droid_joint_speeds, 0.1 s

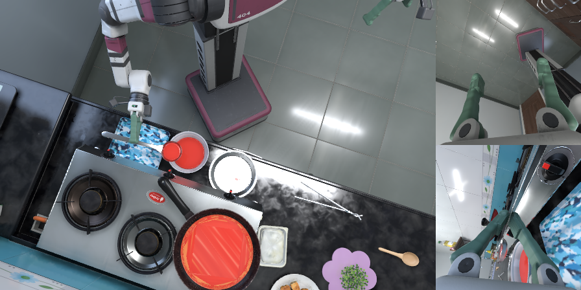R joints -43 32 79 -128 -49 84, 212 -482 143, 86 -51 0, -1 -2 -100, 1. L joints 6 130 126 -53 72 -151, 270 287 437, 0 0 -100, 0 -100 0, 100. Torso joints 926. Camera 498 -311 1201, -14 7 -99, 44 90 0

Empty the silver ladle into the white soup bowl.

[0.19, -0.14, -0.33, -0.49, -0.11, 0.31, 1.00, 0.03, -0.02, 0.01, -0.01, 0.02, 0.02, 0.00, 0.000]
